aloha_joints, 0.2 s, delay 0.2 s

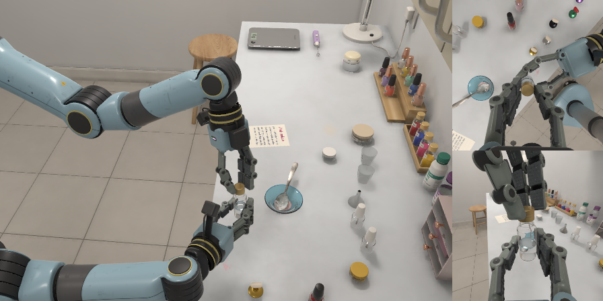R joints 43 -9 54 71 -63 94, 679 56 167, 39 91 -16, 92 -38 9, 26. L joints 64 -13 57 8 -106 -38, 672 58 227, 18 -27 -95, -78 -62 3, 23. Torso joints 409. Camera 716 -516 856, -9 73 -68, 99 10 -2
[1.125, -0.225, 0.997, 0.136, -1.843, -0.657, 0.22, 0.748, -0.161, 0.944, 1.231, -1.097, 1.648, 0.25, 0.409]

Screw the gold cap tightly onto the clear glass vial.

[1.205, -0.190, 0.835, 0.241, -1.841, -1.102, 0.00, 0.750, -0.161, 0.940, 1.234, -1.096, 1.645, 0.00, 0.409]
